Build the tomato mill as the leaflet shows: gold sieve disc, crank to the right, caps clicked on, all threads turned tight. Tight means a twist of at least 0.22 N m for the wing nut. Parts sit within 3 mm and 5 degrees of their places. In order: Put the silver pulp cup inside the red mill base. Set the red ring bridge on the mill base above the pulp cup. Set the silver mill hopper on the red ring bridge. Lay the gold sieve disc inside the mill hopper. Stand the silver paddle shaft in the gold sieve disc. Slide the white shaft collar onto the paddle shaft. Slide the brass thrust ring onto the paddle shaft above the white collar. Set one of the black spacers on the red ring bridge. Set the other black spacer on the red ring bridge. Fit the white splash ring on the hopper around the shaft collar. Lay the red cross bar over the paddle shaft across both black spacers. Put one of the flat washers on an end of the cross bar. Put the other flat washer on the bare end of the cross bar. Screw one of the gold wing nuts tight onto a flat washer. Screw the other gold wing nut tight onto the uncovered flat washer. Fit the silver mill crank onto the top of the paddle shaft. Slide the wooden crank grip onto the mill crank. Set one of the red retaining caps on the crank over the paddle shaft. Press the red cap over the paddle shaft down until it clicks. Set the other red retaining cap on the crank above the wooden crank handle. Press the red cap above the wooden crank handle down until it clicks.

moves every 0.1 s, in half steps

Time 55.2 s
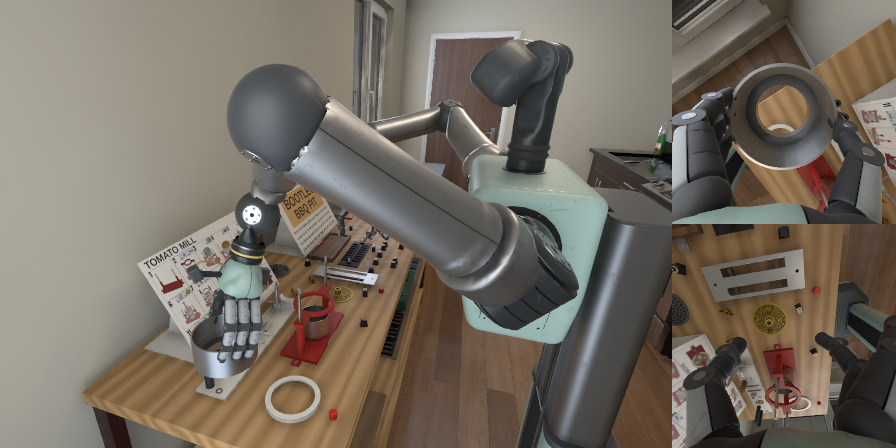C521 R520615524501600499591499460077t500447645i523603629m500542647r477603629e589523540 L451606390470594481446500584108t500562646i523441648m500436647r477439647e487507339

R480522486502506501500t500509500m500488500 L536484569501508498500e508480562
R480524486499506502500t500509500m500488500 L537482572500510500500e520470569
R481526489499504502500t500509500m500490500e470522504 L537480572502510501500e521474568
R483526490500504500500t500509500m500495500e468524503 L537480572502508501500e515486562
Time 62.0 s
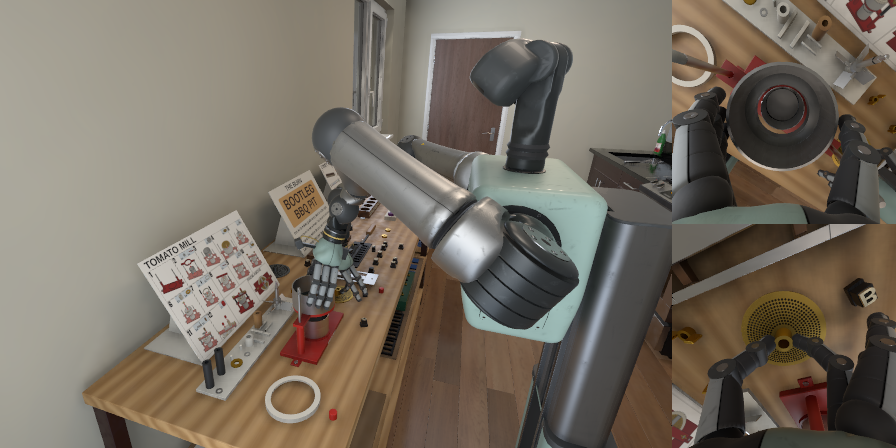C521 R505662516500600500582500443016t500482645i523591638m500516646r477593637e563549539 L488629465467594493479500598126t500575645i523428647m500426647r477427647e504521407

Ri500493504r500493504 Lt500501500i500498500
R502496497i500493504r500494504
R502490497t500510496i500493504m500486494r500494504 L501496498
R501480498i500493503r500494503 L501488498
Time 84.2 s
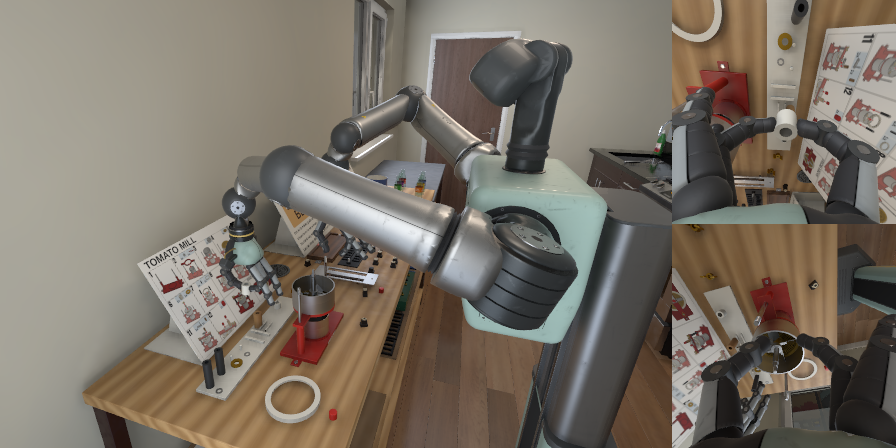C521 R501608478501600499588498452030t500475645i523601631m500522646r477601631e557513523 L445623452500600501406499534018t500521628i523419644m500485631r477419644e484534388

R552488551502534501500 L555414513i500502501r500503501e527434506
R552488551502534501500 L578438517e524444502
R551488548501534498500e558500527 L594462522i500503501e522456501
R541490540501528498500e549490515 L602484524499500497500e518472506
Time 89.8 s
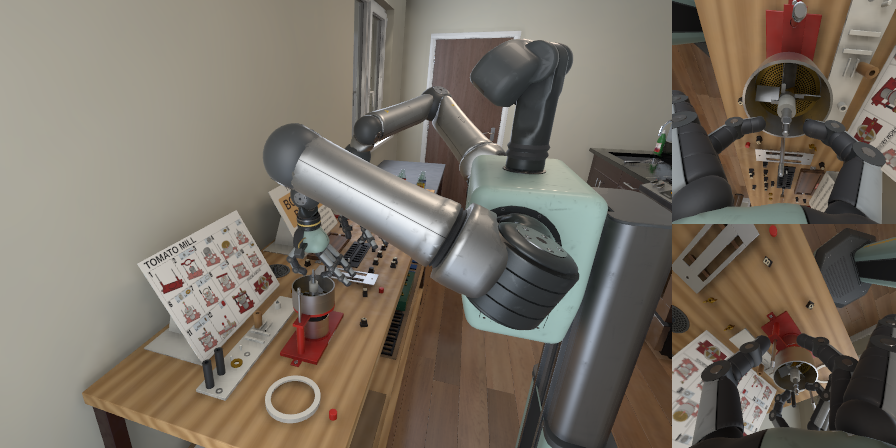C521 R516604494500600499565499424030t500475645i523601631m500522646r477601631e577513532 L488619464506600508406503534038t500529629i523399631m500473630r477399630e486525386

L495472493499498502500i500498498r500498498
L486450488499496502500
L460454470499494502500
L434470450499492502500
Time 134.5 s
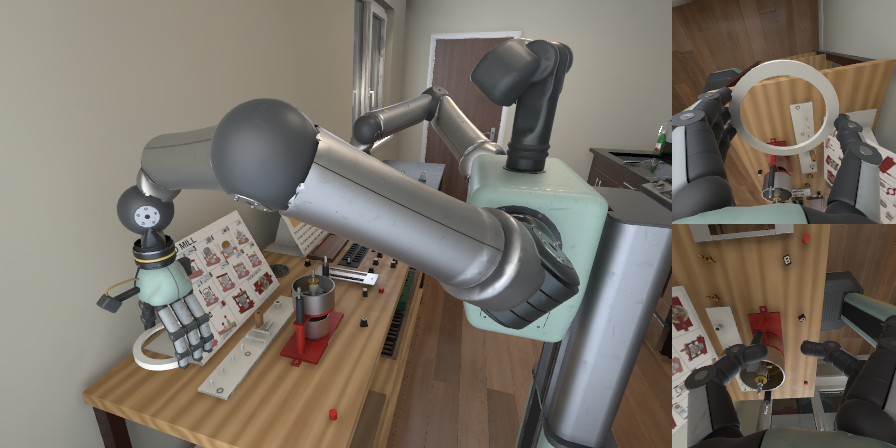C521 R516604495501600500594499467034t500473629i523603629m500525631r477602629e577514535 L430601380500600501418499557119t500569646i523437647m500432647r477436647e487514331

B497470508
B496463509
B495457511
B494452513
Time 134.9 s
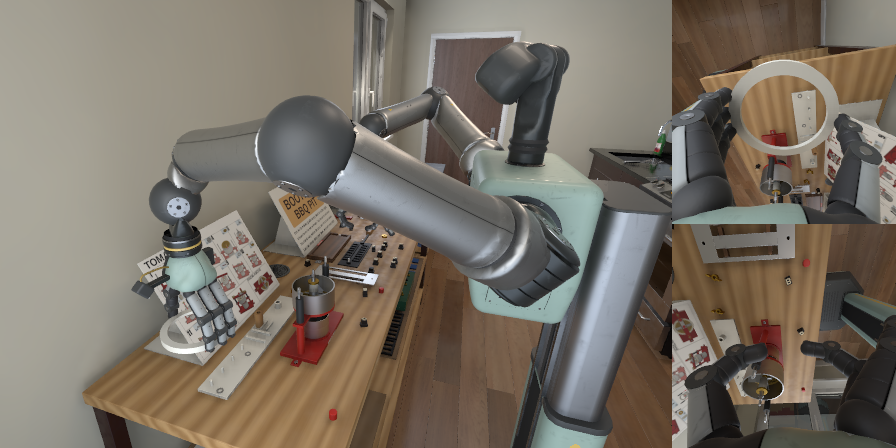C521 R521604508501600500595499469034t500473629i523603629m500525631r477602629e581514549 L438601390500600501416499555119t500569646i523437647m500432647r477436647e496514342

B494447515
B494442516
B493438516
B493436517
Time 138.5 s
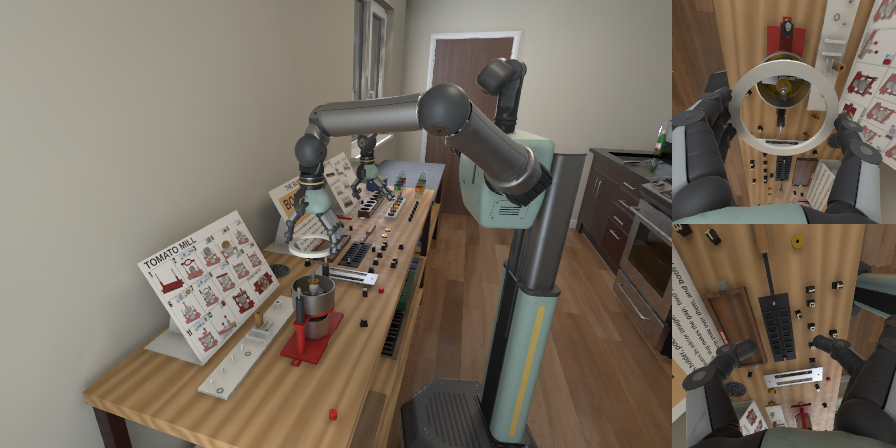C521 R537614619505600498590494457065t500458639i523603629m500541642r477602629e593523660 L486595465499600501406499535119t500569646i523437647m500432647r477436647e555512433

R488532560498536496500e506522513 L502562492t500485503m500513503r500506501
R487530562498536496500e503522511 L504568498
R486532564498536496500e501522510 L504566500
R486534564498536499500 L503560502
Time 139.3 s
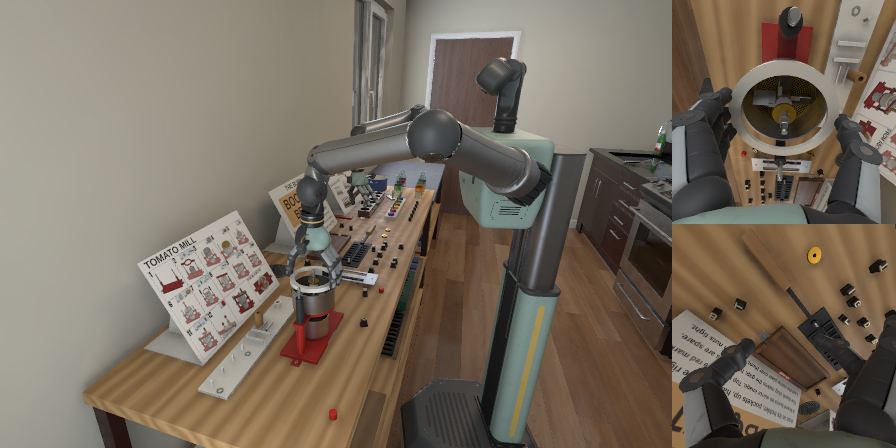C521 R530629646507599489554487417066t500457641i523603629m500541643r477602629e596534665 L486619464499600500406499535119t500569646i523437647m500432647r477436647e550524429

R487532562497536498500 Le494510503
R487530562498534499500e487532502 L503498499
R489532563498536499500e484534500
R488532560496536500500
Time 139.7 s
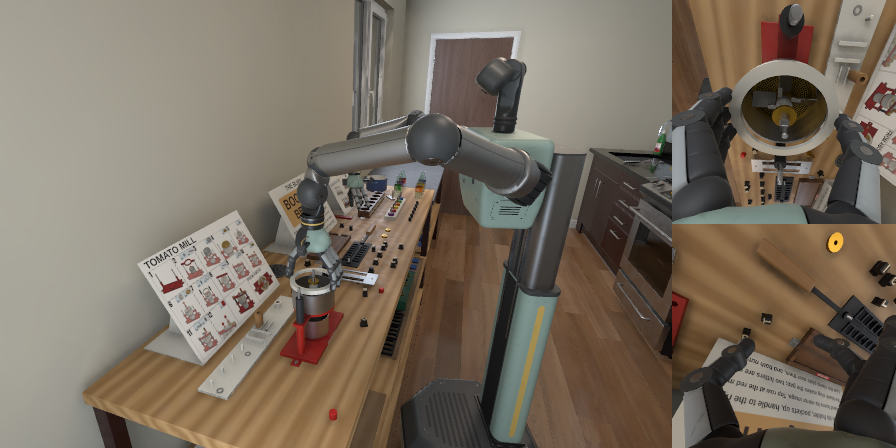C521 R527637660505599485528484405066t500457641i523603629m500541643r477602629e594540666 L486620464498600500406498535119t500569646i523437647m500432647r477436647e550525429

R488530560496534500500
R488530560497536501500e480536495
R487530559497536501500e478536494
R490532561496536500500
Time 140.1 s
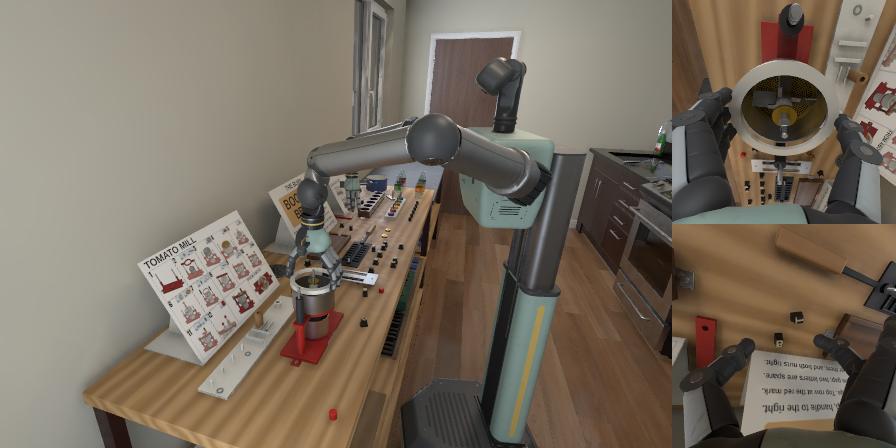C521 R524644674501598480501480402066t500457641i523603629m500541643r477602629e591547665 L486620464498600500406498535119t500569646i523437647m500432647r477436647e550525429

R487530562496534502500
R486530561496534502500
R488528557496534502500
R493526544499528502500
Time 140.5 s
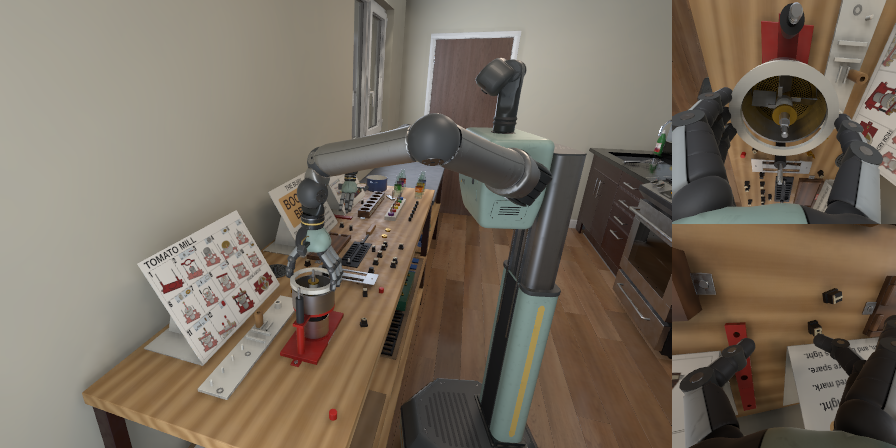C521 R520652688495597477476476406066t500457641i523603629m500541643r477602629e583555661 L486620464498600500406498535119t500569646i523437647m500432647r477436647e550525429

R495522532499520502500e465542473
R498510515e471530479
hold
hold
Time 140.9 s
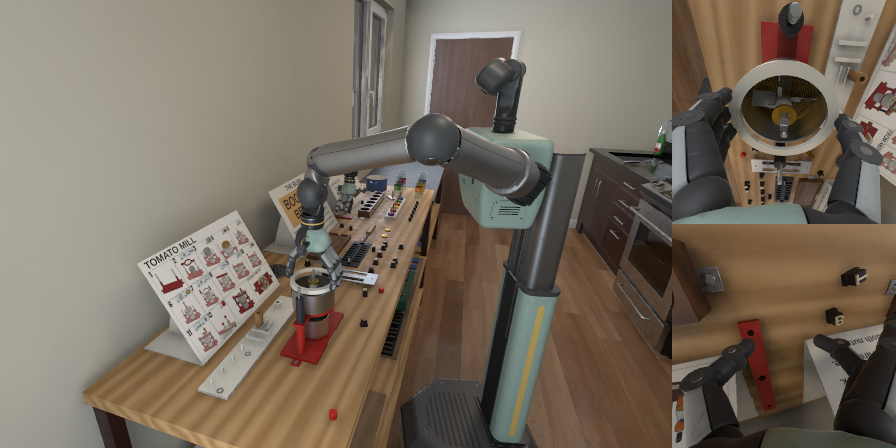C521 R519655693492597477468475409066t500457641i523603629m500541643r477602629e579560658 L486620464498600500406498535119t500569646i523437647m500432647r477436647e550525429

hold
hold
R502498497
L502498497
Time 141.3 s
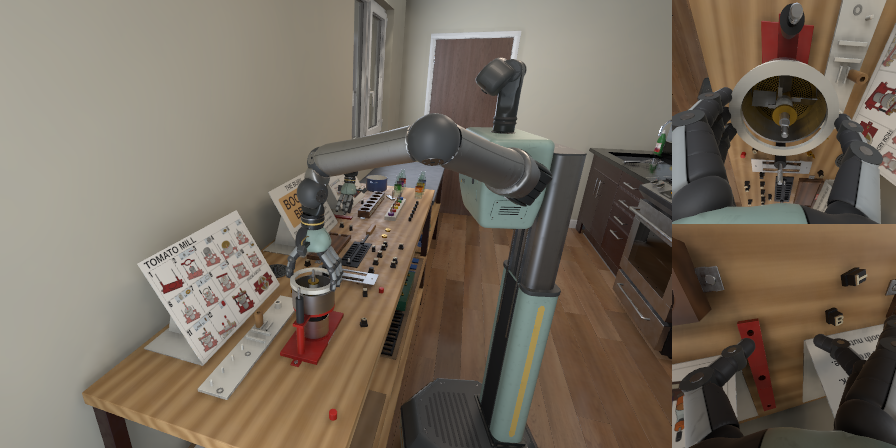C521 R519655693492597477468476409066t500457641i523603629m500541643r477602629e579560658 L486620464498600500406498535119t500569646i523437647m500432647r477436647e550525429

L500498496
hold
hold
hold
R504510493501502498500 L503500499497500501500
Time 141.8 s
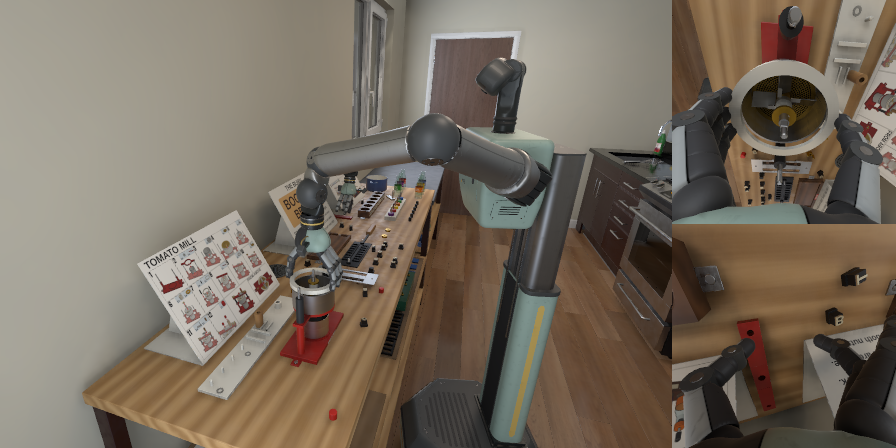C521 R519655693492597477468476408066t500457641i523603629m500541643r477602629e579560658 L486620464498600500406498535119t500569646i523437647m500432647r477436647e550525429

R504522489 L503502499
R503524490 L503506499498498499500
R503518495 L504508498
R504508498 L502510497
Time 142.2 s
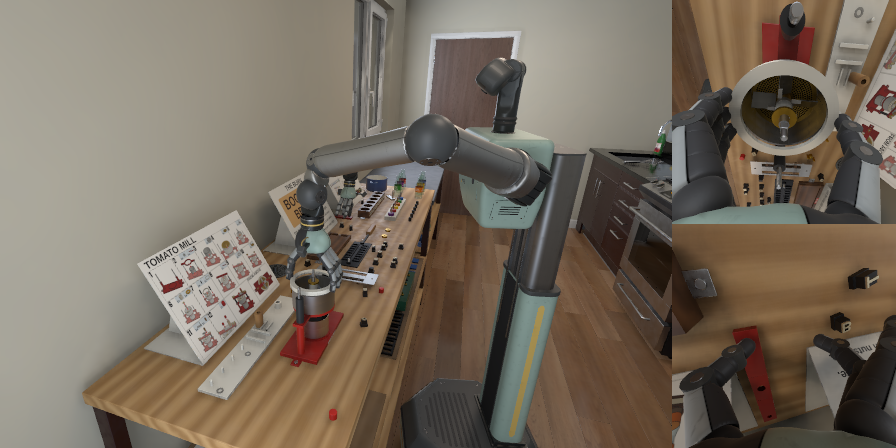C521 R519660692493597478467476409065t500458641i523603629m500541643r477602629e578563658 L486621464499600499406499534119t500569646i523437647m500432647r477436647e549525430

L502510497
L501510498
Rt500499500 L501508498
Rt500498501 L503506499
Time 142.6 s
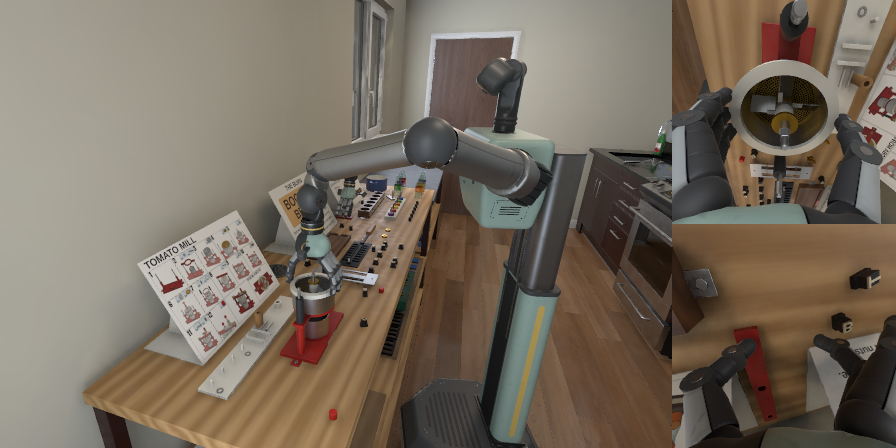C521 R519660692493597478467477409065t500458641i523603629m500541643r477602629e578563657 L486623464499600499406499534119t500569646i523437647m500432647r477436647e549526430

L503502499
hold
hold
R517504487t500498501 L503500499t500493502i500504501m500506502r500502501
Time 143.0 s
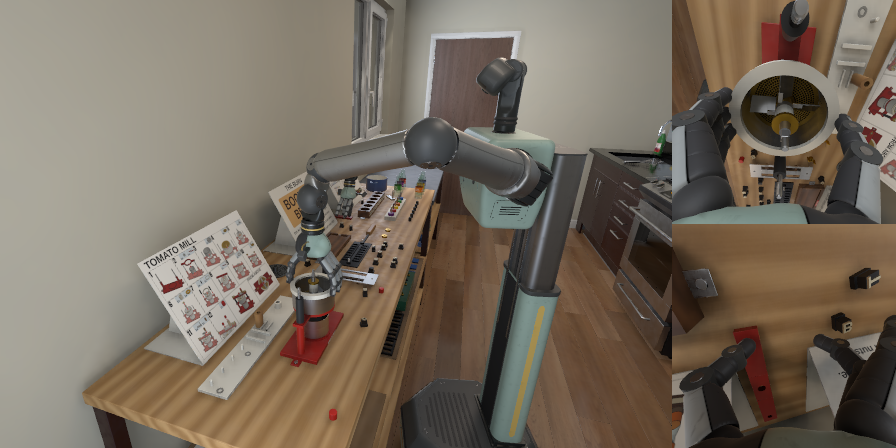C521 R519660691493597478467477408065t500458641i523603629m500541643r477602629e578563657 L486624464499600499406499534119t500569646i523437647m500432647r477436647e549527430

R532504477 L503498499t500499500i500501500m500500501r500501500
R546504473t500498501 L503498499t500501500i500499500m500499500r500499500
R551504472t500497501
R550504469t500498501 Lt500501500i500499500m500499500r500499500
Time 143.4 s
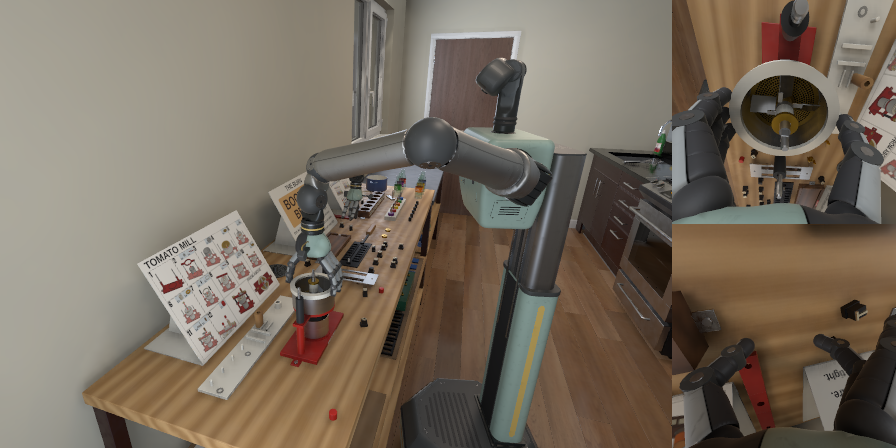C521 R528661686493597478467477408067t500456642i523603629m500541643r477602629e592560667 L486623464499600499406499534123t500571645i523436647m500431647r477435647e549527429

R546498469t500501500 L501496498i500499500r500499500
R546496469 L501484498t500504500i500495500m500496500r500495500
R545496470 L502470497t500504500i500492500r500492500
R545496470 L504456498i500493500
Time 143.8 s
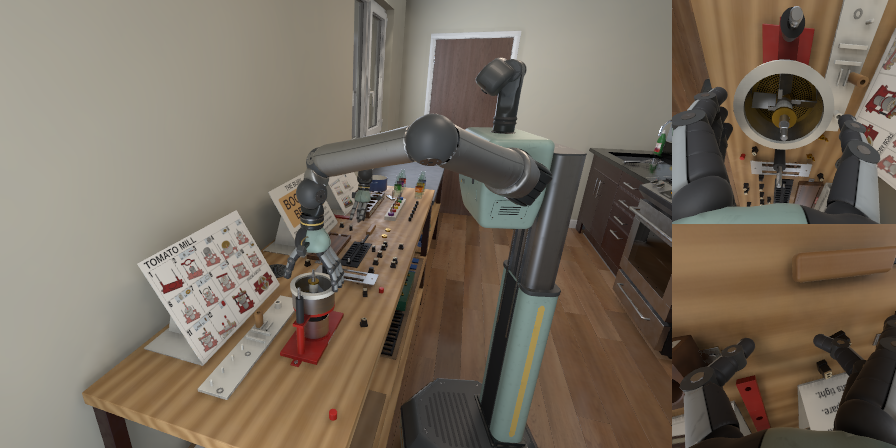C521 R538661680492597478467477409066t500457641i523603629m500541643r477602629e606559672 L486619464499600499406499534126t500575645i523429647m500426647r477428647e549525430

R545498470 L503450499i500496500
R545498470 L503458499
R545498470 L501470498
R545498470 L502484497
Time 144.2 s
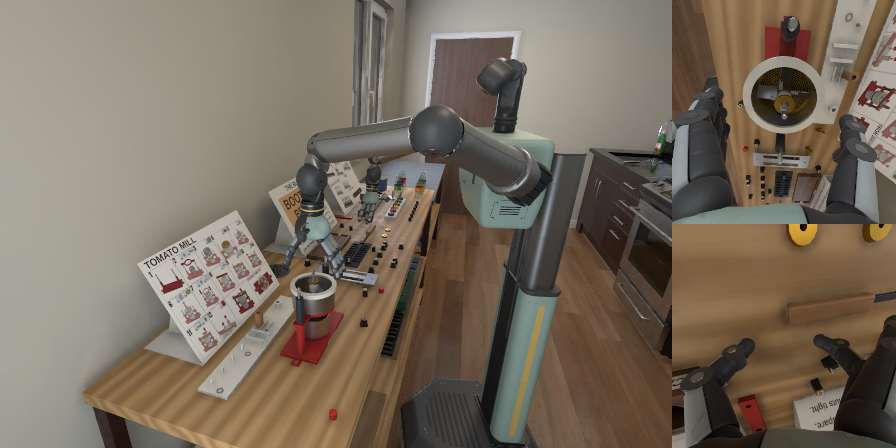C521 R547660674492597478467476409066t500457641i523603629m500541643r477602629e618558675 L486611464499600499406499534126t500576645i523426647m500426647r477426647e551521430

R545498470
R545498470
R545498470
R545498470
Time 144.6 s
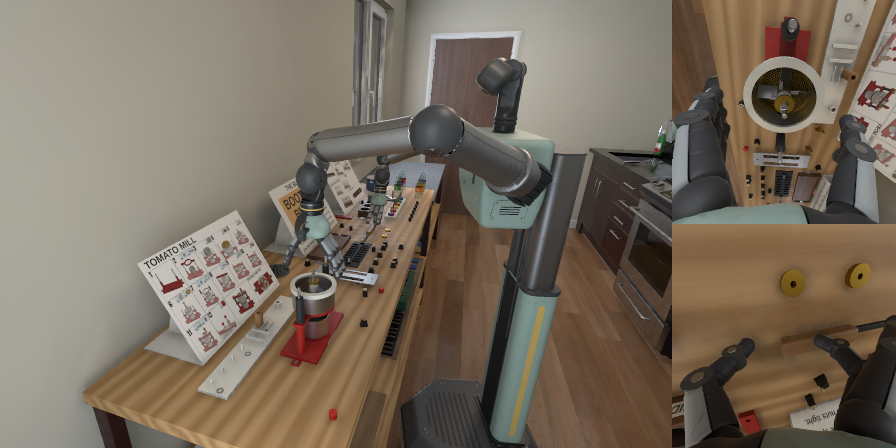C521 R557660668492597478467476409066t500457641i523603629m500541643r477602629e629559675 L486611464499600499406499534126t500576645i523426647m500426647r477426647e551521430

R544498472
R539498476
R533496480
R517482487
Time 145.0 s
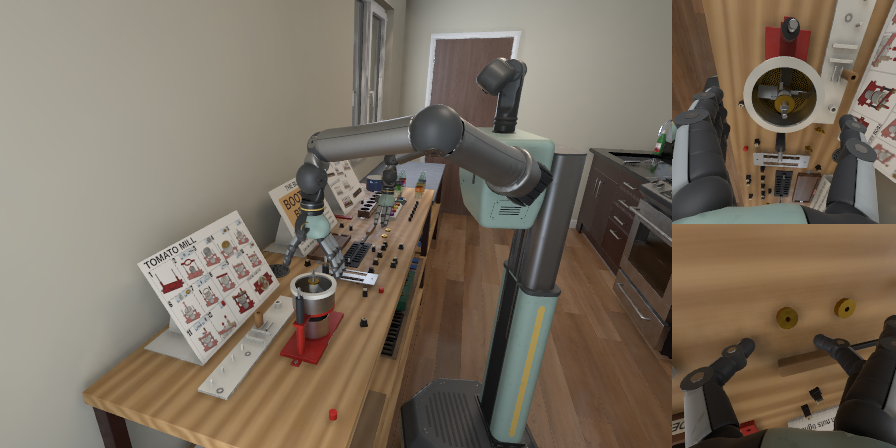C521 R564660663492597478467476409066t500457641i523603629m500541643r477602629e637558675 L486611464499600499406499534126t500576645i523426647m500426647r477426647e551521430

R504468498
R491464511
R482472524501500498500
R472488532506506497500
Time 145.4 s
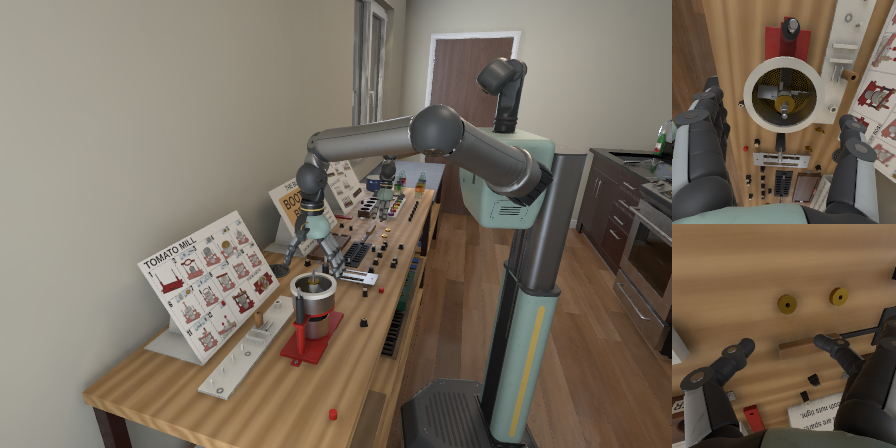C521 R562654666492597478467477409066t500457641i523603629m500541643r477602629e637558675 L486611464499600499406499534126t500576645i523426647m500426647r477426647e551521430

R467506537515510495500
R465512540517512494500
R465514540516512493500
R467514541516514493500
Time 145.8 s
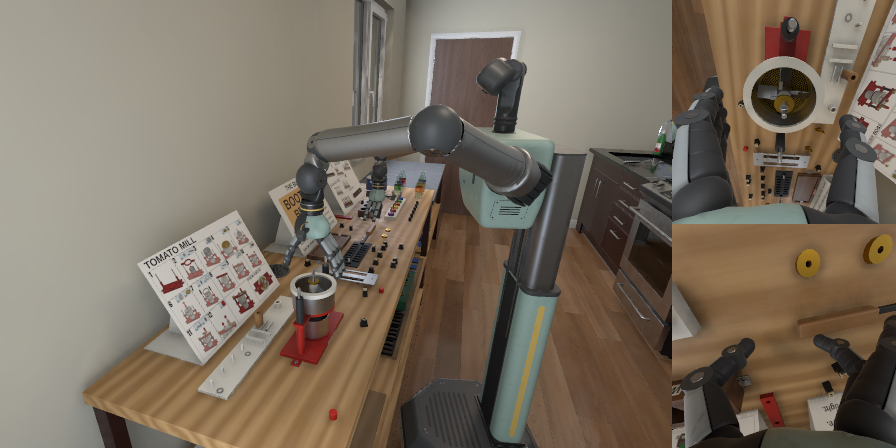C521 R553657676497599490457490410066t500457641i523603629m500541643r477602629e626558675 L486611464499600499406499534126t500576645i523426647m500426647r477426647e551521430

R468512539516512493500e439498494
R474510533515510495500e445494496
R480506523512508495500
R490502510
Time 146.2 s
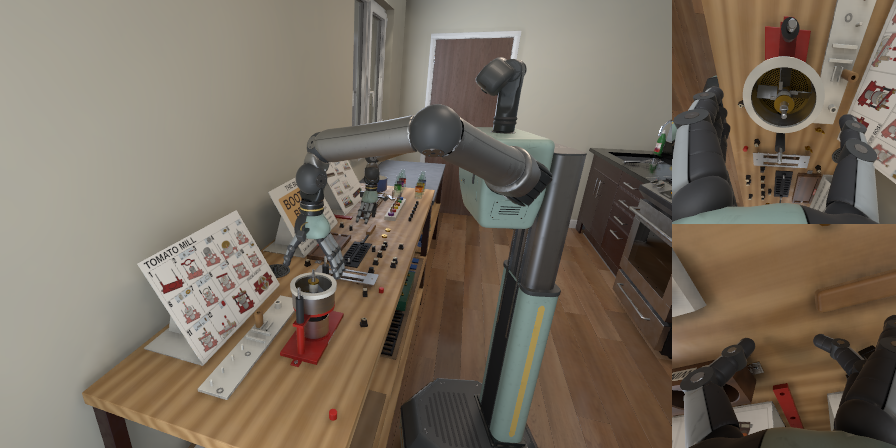C521 R548660683501600499450500413066t500457641i523603629m500541643r477602629e615557674 L486611464499600499406499534126t500576645i523426647m500426647r477426647e551521430

R499498502
hold
hold
R497476501502498501500t500502497m500498497
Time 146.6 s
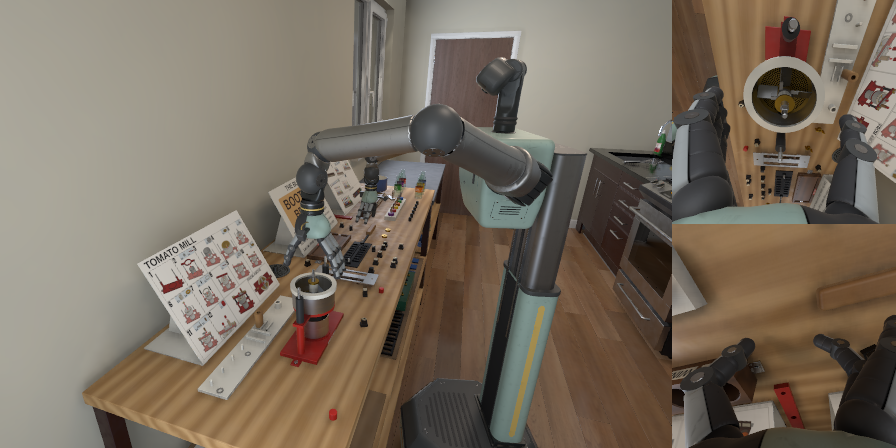C521 R548659684501600500451500413066t500457641i523603629m500541642r477602629e615557674 L486611464499600499406499534126t500576645i523426647m500426647r477426647e551521430

R490456506500496500500t500505493m500495493
R469460521500492500500t500508488m500492489
R446478538500488500500t500510490m500491491
R429494547500486500500m500496495
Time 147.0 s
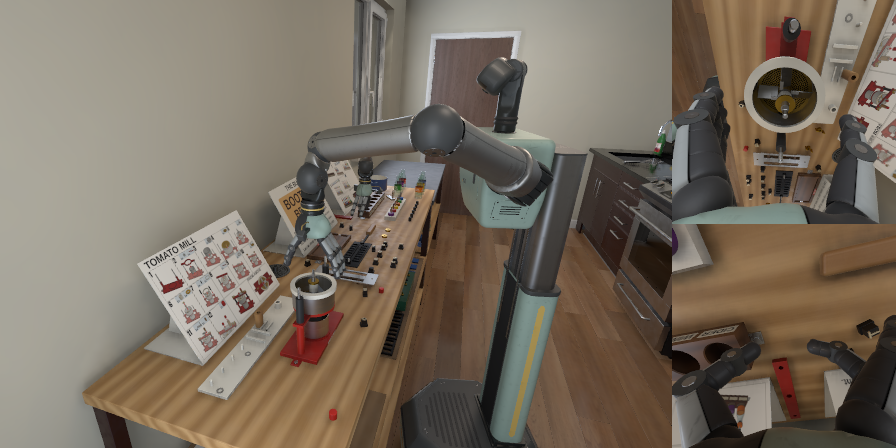C521 R539652690500600499457499410046t500467631i523603629m500531632r477602629e608556673 L486611464499600499406499534126t500576645i523426647m500426647r477426647e551521430

R428506548503486499500t500505497m500496498
R436512546502488501500t500503499m500496499
R447514539502490501500t500496507i500499501m500496499r500499501
R470520524502492501500t500492506i500500501m500499500r500501500
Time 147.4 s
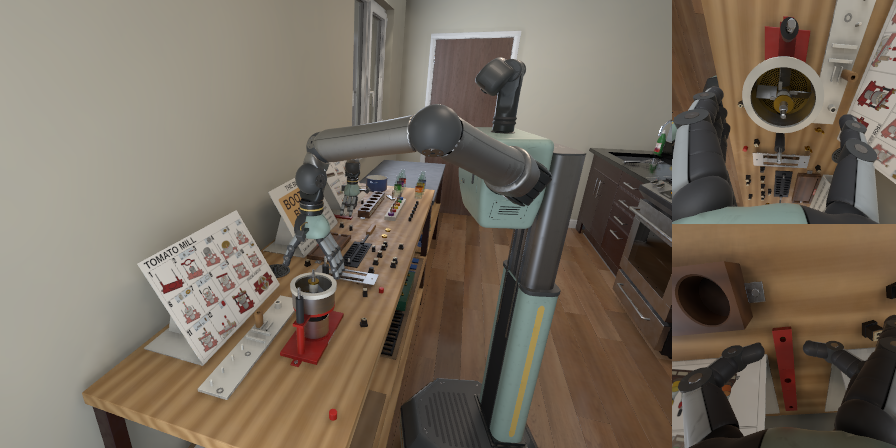C521 R525656699501600499465500406041t500469631i523602629m500527630r477602629e586559663 L486611464499600499406499534126t500576645i523426647m500426647r477426647e551521430

R488522509t500497500m500499501
R501514503t500503497
R504502498502500501500
R504498498i500501499
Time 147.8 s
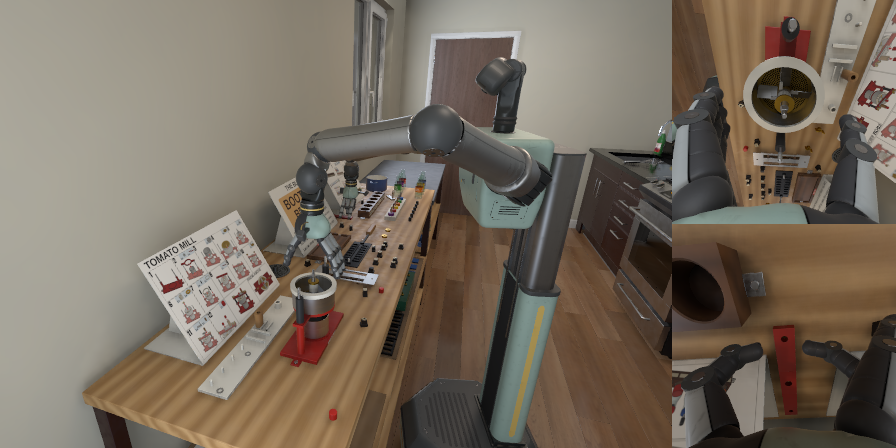C521 R524659701500600500466500406040t500469630i523601630m500527631r477602630e582562661 L486611464499600499406499534126t500576645i523426647m500426647r477426647e551521430

Rt500503499r500501499
R500500496m500500499
R500516496r500502498
R500532496
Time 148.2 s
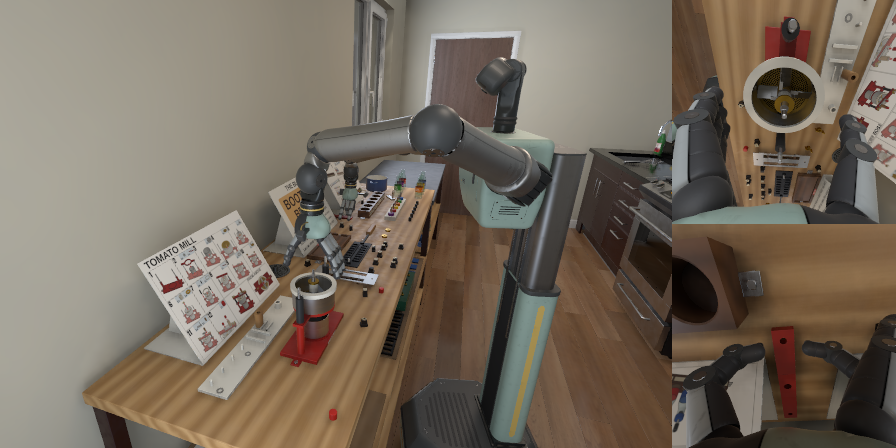C521 R524662700500600500466500406038t500471629i523601630m500527630r477601631e581563660 L486611464499600499406499534126t500576645i523426647m500426647r477426647e551521430

R502536497
R502530497
R505516496
hold
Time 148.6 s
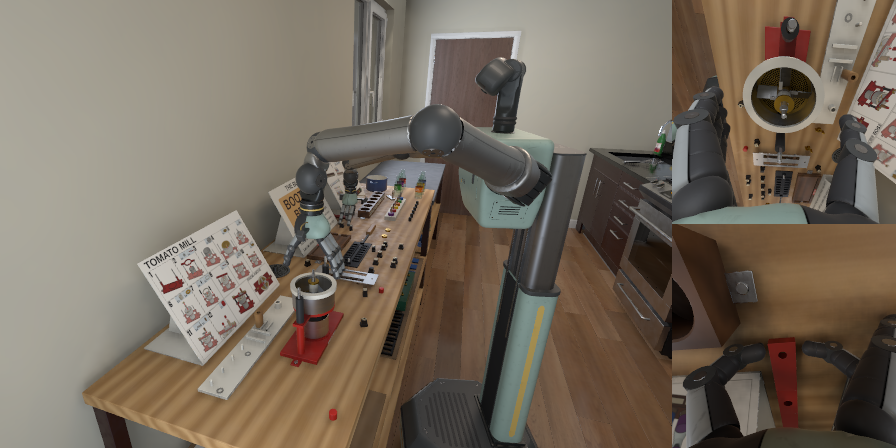C521 R524668700500600500466500406038t500471629i523601630m500527630r477601631e579567658 L486611464499600499406499534126t500576645i523426647m500426647r477426647e551521430

hold
hold
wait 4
Rt500503500m500497500r500501499
Rt500507500m500494500
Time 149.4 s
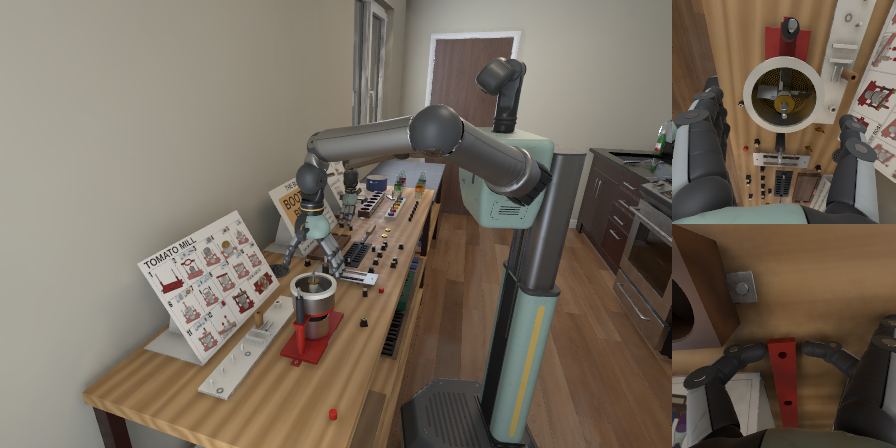C521 R524668700500600500466500406035t500472629i523601630m500525630r477601631e579567658 L486611464499600499406499534126t500576645i523426647m500426647r477426647e551521430

Rt500510500m500490500
Rt500503500m500499500r500502498
Rt500502498i500500499m500496498r500501499
Rt500505496i500497502m500489494r500498501
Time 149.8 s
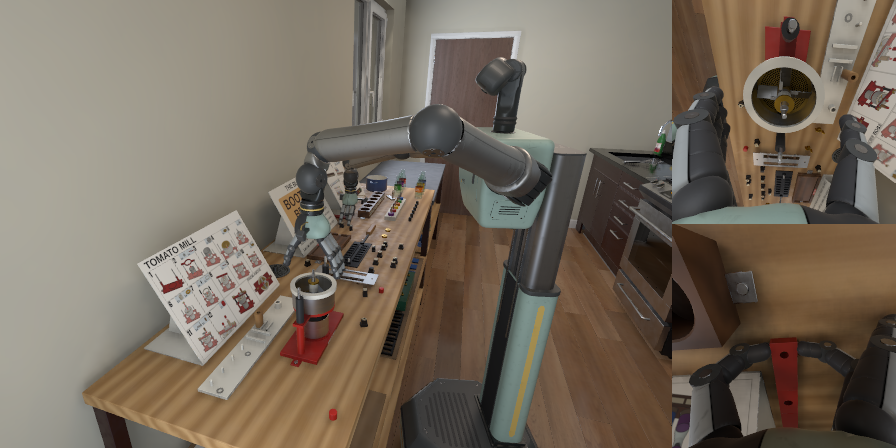C521 R524668700500600500466500406025t500477629i523600632m500520630r477600632e579567658 L486611464499600499406499534126t500576645i523426647m500426647r477426647e551521430

Rt500510494i500495504m500482490r500495504
Ri500494505r500493505
Rt500512495i500494505m500482491r500494505
Ri500494504r500494504
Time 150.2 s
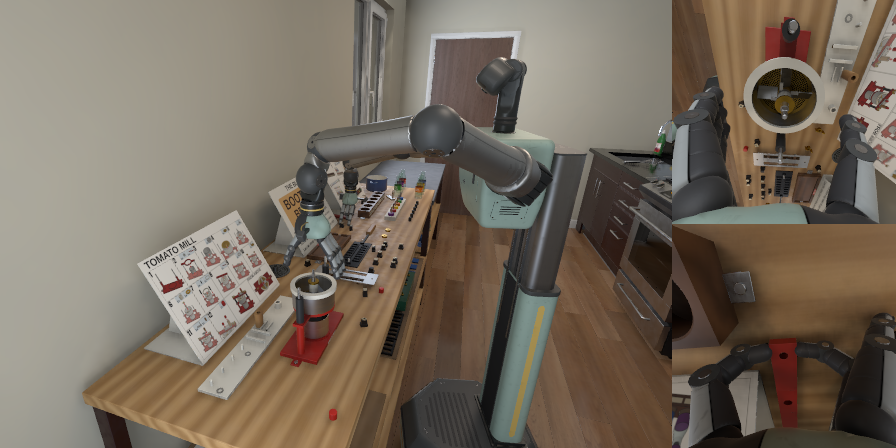C521 R523667699500600499466499406022t500479628i523595636m500519629r477594636e579567658 L486611464499600499406499534126t500576645i523426647m500426647r477426647e551521430

R504498500i500494504
R506496501r500495503
R506488501i500493504
R507478500i500493504
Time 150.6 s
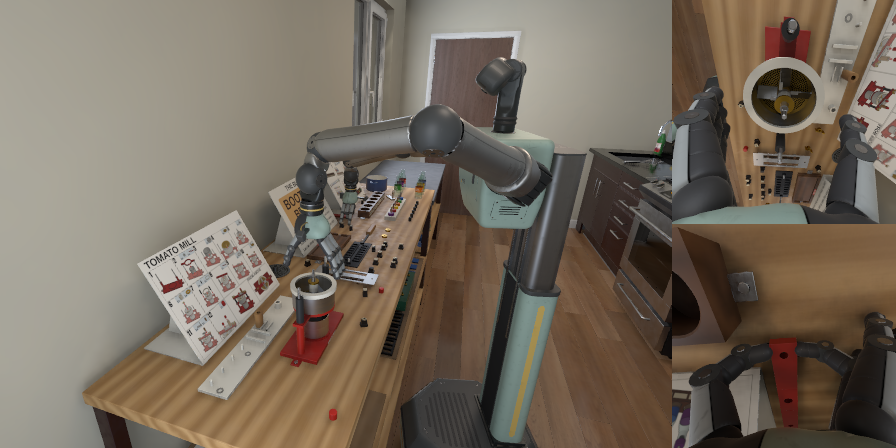C521 R524666700500600499466499406022t500479628i523588640m500519629r477587641e580566659 L486611464499600499406499534126t500576645i523426647m500426647r477426647e551521430

R506470497i500493504
R507466495i500493504r500503498
R507464492
R509466489
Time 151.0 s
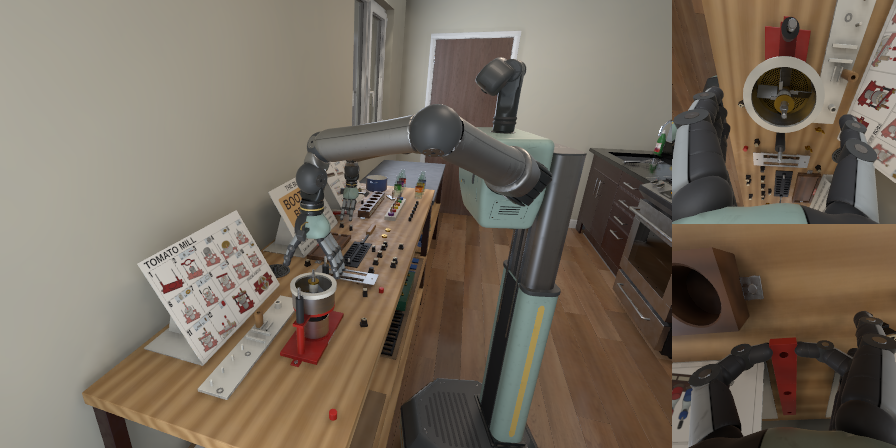C521 R525659699500600500466500406022t500479628i523581644m500519629r477585643e584562662 L486611464499600499406499534126t500576645i523426647m500426647r477426647e551521430

R509472484
R510484478
R509492480
hold
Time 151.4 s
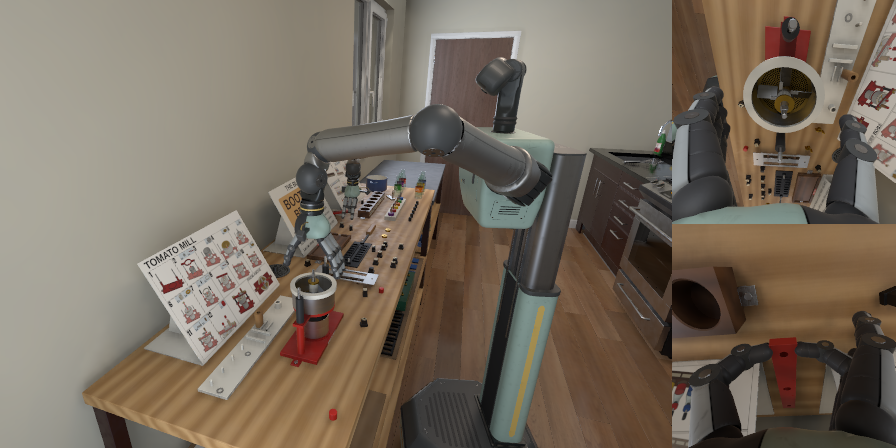C521 R526656696500600500466500406022t500479628i523581644m500519629r477585642e589559665 L486611464499600499406499534126t500576645i523426647m500426647r477426647e551521430

R503496495
hold
hold
R513496482e512492507
R524496466e531486518
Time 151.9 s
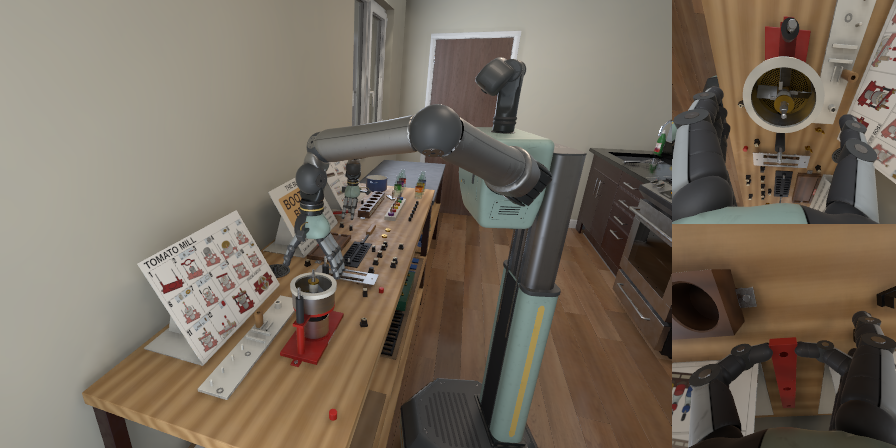C521 R527656695500600500466500406022t500479628i523581644m500519629r477585642e591558666 L486611464499600499406499534126t500576645i523426647m500426647r477426647e551521430

R533496459e542490520
R537496459e542498520
R543498458
R547498463
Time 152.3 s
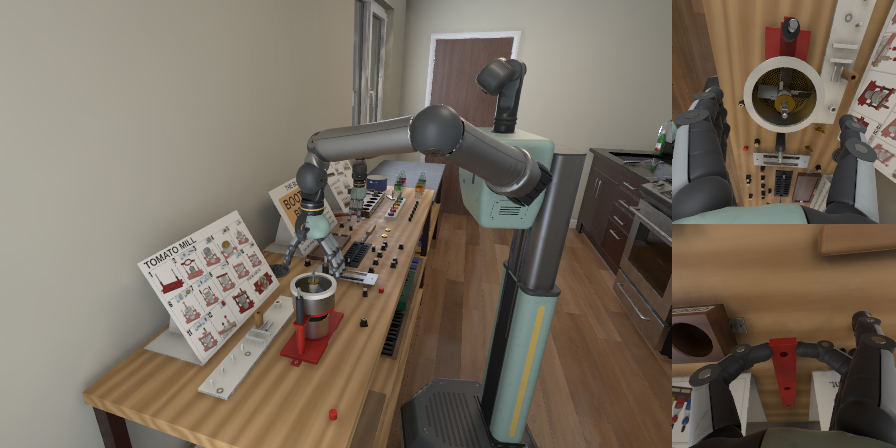C521 R534656686500600500466500406022t500479628i523581644m500519629r477585642e602557671 L486611464499600499406499534126t500576645i523426647m500426647r477426647e551521430

R555498469495500501500
R562496473491500504500
R565498475488500505500
R564498477488500505500
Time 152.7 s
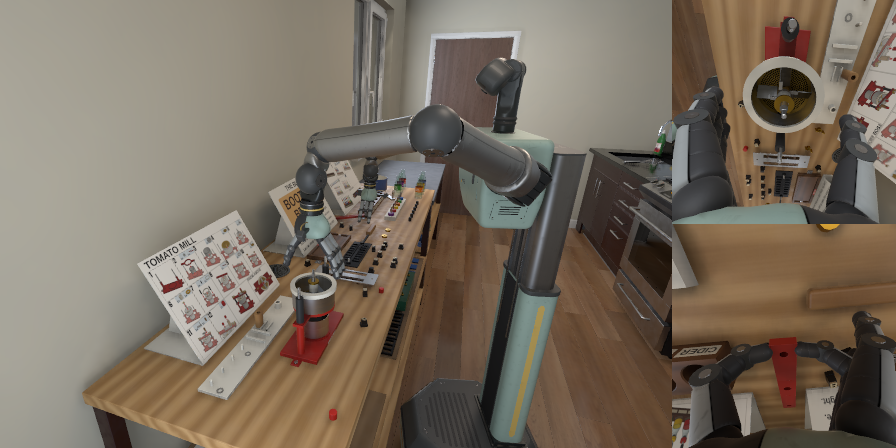C521 R547656680498600495466494406022t500479628i523581644m500519629r477585642e617557674 L486611464499600499406499534126t500576645i523426647m500426647r477426647e551521430

R561496478491500504500
R562498476491500504500
R564502477489500503500
R559506478489500503500
